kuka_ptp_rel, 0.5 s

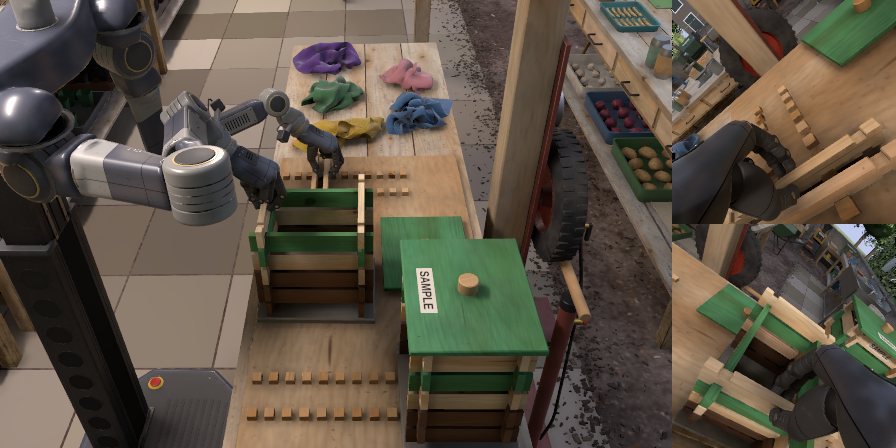R joints 18 96 -98 123 54 -92 111, 386 -24 260, 3 2 -100, 100 -5 2, 10, tips 14 33 125, 24 58 126, 6 59 126, -10 42 56, -22 42 51. L joints 51 11 -21 91 23 -67 -30, 476 374 58, 3 0 -100, -100 -2 -3, 15, tips 15 -32 124, 23 -62 125, 7 -62 125, -10 -40 66, -21 -39 60. Torso joints 721. Base. Camera 597 -1029 1025, -5 77 -63, 100 4 -3

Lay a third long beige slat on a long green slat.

R: PTP_REL {A1 13.03, A2 3.67, A3 5.43, A4 4.51, A5 4.05, A6 7.28, A7 -13.18}
R: GRIP(22.5)
R: SET_thumb({thumb_x 0.6, thumb_y -5.9, thumb_z 0.3})
R: SET_index({index_x -0.2, index_y 6.8, index_z 0.1})
R: SET_middle({middle_x 0.1, middle_y 4.9, middle_z 0.1})
R: SET_ring({ring_x 0.5, ring_y -0.9, ring_z 5.8})
R: SET_little({little_x -0.5, little_y -1.3, little_z 4.4})
L: PTP_REL {A1 -0.22, A2 -0.28, A3 -0.03, A4 -0.17, A5 -0.19, A6 0.50, A7 0.06}
L: GRIP(0.0)
L: SET_thumb({thumb_x 1.0, thumb_y -8.8, thumb_z -1.5})
L: SET_index({index_x 0.3, index_y 5.8, index_z -0.5})
L: SET_middle({middle_x -0.9, middle_y 5.1, middle_z -0.4})
L: SET_ring({ring_x 0.0, ring_y 0.0, ring_z -1.1})
L: SET_little({little_x 0.5, little_y 0.0, little_z -1.1})
